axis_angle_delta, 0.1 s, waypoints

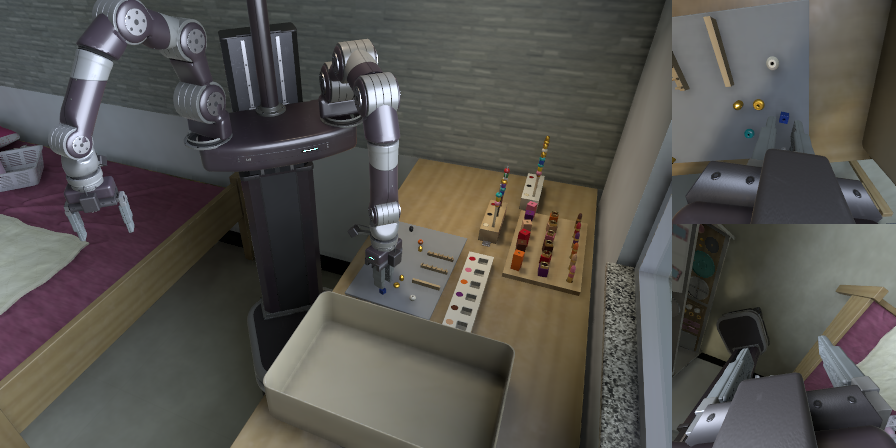R 309 -447 300, 0 0 -100, 0 -100 0, 94. L 411 191 55, 0 0 -100, 53 -85 0, 24. Base. Camera 1321 -139 951, -79 18 -59, 26 97 -4

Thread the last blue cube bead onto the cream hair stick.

right position: 0.0 0.0 0.0; rotation: -0.57 -0.82 -0.01 0.1
left position: 0.0 0.0 -0.5; rotation: -0.87 -0.46 0.19 0.1; gripper: 2.4
base: 0.0 0.0 0.0
